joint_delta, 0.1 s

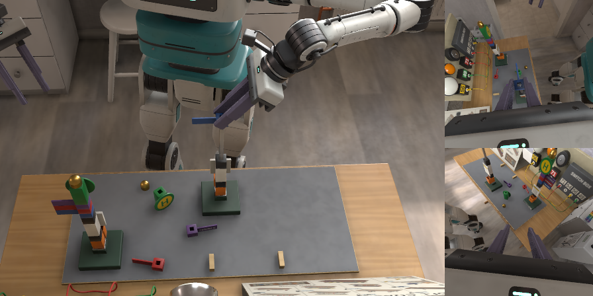R joints 93 90 -82 121 112 -68 -29, 407 -281 291, 29 50 -82, 86 -50 0, 50. L joints 118 71 -102 118 122 -66 -30, 417 179 343, 17 -58 -80, -96 -28 0, 25. Torso joints 386. Base. Camera 1122 341 1148, -61 -14 -78, -23 97 1

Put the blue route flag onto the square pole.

L493502498504493508497491 B500500500
